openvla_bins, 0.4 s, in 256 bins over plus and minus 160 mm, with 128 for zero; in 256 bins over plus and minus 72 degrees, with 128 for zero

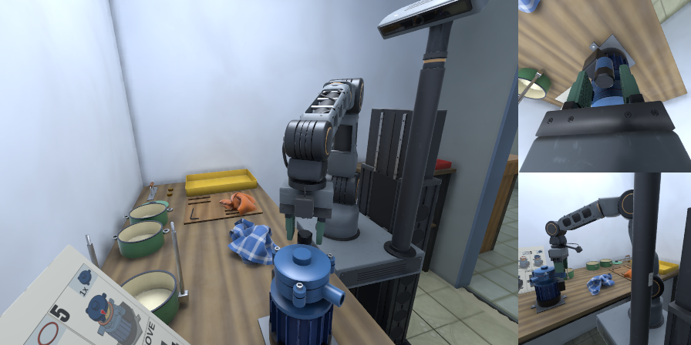R 93 121 468, 2 95 30, 96 6 -28, 46. Base. Camera 445, -2 -95 -30

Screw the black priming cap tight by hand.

131 87 122 128 128 128 232 128 128 128
